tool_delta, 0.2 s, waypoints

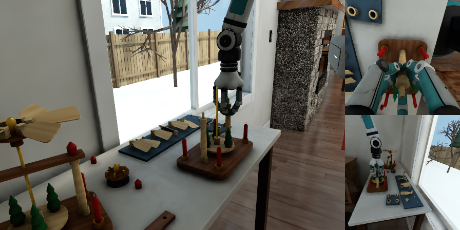R 193 277 858, 0 100 0, 5 0 -100, 12, tips 0 -14 146, 13 -4 146, 8 11 146, -8 11 146, -13 -4 147. Base. Camera 423, -2 31 95, 100 5 0

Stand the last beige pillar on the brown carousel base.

R500500501500500500502t500499500i501500500m501500500r500501500l499501500
